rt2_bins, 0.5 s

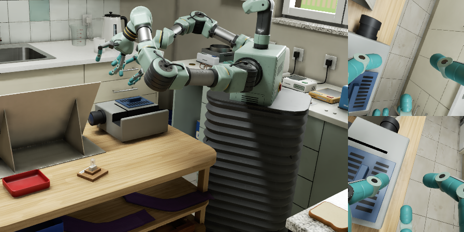R 554 179 189, 36 64 -68, 81 -58 -11, 52, tips 0 -34 147, 29 17 146, -29 17 146. L 563 341 284, 57 3 -82, 73 43 53, 71, tips 0 44 147, 38 -22 147, -38 -22 147. Base. Camera -274 1824 703, 32 -88 -35, -93 -36 6

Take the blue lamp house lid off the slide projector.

0 97 153 116 95 130 142 161 128 128 128 128 128 128 128 128 128 112 161 100 109 123 193 126 128 128 128 128 128 128 128 128 128 128 128 128
